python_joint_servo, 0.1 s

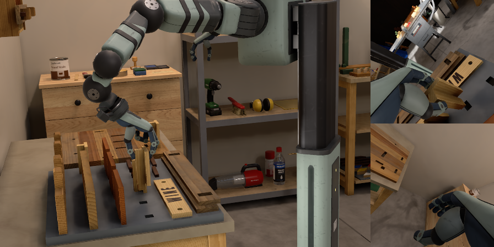R joints 148 77 33 118 52 7 -64, 468 -349 275, 1 0 -100, 98 18 1, 50, tips 13 8 105, 18 71 106, 3 71 105, -10 72 102. L joints 104 50 -56 60 -71 -64 -153, 200 597 151, 0 0 -100, 77 64 0, 28, tips 13 -18 104, 20 -59 105, 5 -59 105, -8 -36 47. Torso joints 832. Base. Camera -515 1731 540, 45 -86 -23, -89 -45 -5
right.servo_j([2.589, 1.346, 0.584, 2.060, 0.910, 0.114, -1.112])
right.gripper.move(0.050)
right.move_thumb(0.013, 0.008, 0.105)
right.move_index(0.018, 0.071, 0.106)
right.move_middle(0.003, 0.071, 0.105)
right.move_ring(-0.010, 0.072, 0.102)
left.servo_j([1.822, 0.877, -0.977, 1.047, -1.242, -1.119, -2.677])
left.gripper.move(0.028)
left.move_thumb(0.013, -0.018, 0.104)
left.move_index(0.020, -0.059, 0.105)
left.move_middle(0.005, -0.059, 0.105)
left.move_ring(-0.008, -0.036, 0.047)
torso.move(0.832)
base.move(0.000, 0.000, 0.000)

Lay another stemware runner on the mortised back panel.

right.servo_j([2.589, 1.346, 0.583, 2.058, 0.909, 0.113, -1.113])
right.move_middle(0.003, 0.070, 0.105)
left.servo_j([1.929, 0.813, -1.096, 1.127, -1.309, -1.129, -2.657])
left.gripper.move(0.013)
left.move_thumb(0.014, -0.029, 0.102)
left.move_index(0.019, -0.053, 0.104)
left.move_middle(0.005, -0.054, 0.104)
left.move_ring(-0.008, -0.035, 0.048)
